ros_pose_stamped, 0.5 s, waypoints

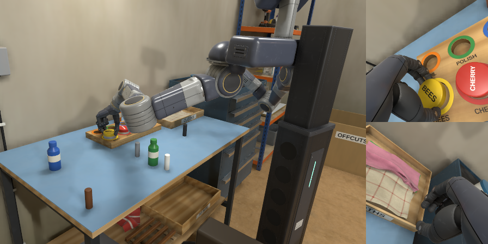R 594 -157 168, 14 -1 -99, 96 23 13, 24, tips 15 27 124, 21 66 125, 4 66 125, -12 67 122, -27 69 109. L 523 434 56, -1 0 -100, -87 -50 0, 47, tips 15 -14 124, 24 -77 125, 6 -76 125, -10 -42 56, -22 -42 51. Base. Camera -520 827 501, 75 -57 -33, -59 -81 7
right_pose: {position: {x: 0.5940, y: -0.1572, z: 0.1675}, orientation: {x: 0.618, y: 0.783, z: 0.041, w: 0.056}}
right_gripper: {position: 0.0238}
right_thumb: {thumb_x: 0.0151, thumb_y: 0.0274, thumb_z: 0.1242}
right_index: {index_x: 0.0208, index_y: 0.0660, index_z: 0.1252}
right_middle: {middle_x: 0.0038, middle_y: 0.0664, middle_z: 0.1252}
right_ring: {ring_x: -0.0125, ring_y: 0.0668, ring_z: 0.1217}
right_little: {little_x: -0.0273, little_y: 0.0688, little_z: 0.1088}
left_pose: {position: {x: 0.5234, y: 0.4345, z: 0.0559}, orientation: {x: 0.865, y: -0.502, z: -0.003, w: 0.001}}
left_gripper: {position: 0.0473}
left_thumb: {thumb_x: 0.0147, thumb_y: -0.0141, thumb_z: 0.1241}
left_index: {index_x: 0.0240, index_y: -0.0766, index_z: 0.1251}
left_middle: {middle_x: 0.0058, middle_y: -0.0762, middle_z: 0.1255}
left_ring: {ring_x: -0.0101, ring_y: -0.0425, ring_z: 0.0561}
left_little: {little_x: -0.0219, little_y: -0.0416, little_z: 0.0508}
base: {forward: 0.0000, left: 0.0000, turn_left: 0.000}

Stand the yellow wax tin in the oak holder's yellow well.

right_pose: {position: {x: 0.5938, y: -0.1575, z: 0.1675}, orientation: {x: 0.618, y: 0.783, z: 0.041, w: 0.056}}
right_gripper: {position: 0.0240}
right_thumb: {thumb_x: 0.0152, thumb_y: 0.0272, thumb_z: 0.1242}
right_index: {index_x: 0.0208, index_y: 0.0661, index_z: 0.1252}
right_middle: {middle_x: 0.0038, middle_y: 0.0665, middle_z: 0.1251}
right_little: {little_x: -0.0272, little_y: 0.0691, little_z: 0.1092}
left_pose: {position: {x: 0.5235, y: 0.4345, z: 0.0515}, orientation: {x: 0.865, y: -0.502, z: -0.003, w: 0.000}}
left_gripper: {position: 0.0457}
left_thumb: {thumb_x: 0.0147, thumb_y: -0.0127, thumb_z: 0.1242}
left_index: {index_x: 0.0239, index_y: -0.0774, index_z: 0.1251}
left_middle: {middle_x: 0.0058, middle_y: -0.0770, middle_z: 0.1253}
left_ring: {ring_x: -0.0102, ring_y: -0.0427, ring_z: 0.0560}
left_little: {little_x: -0.0213, little_y: -0.0412, little_z: 0.0510}
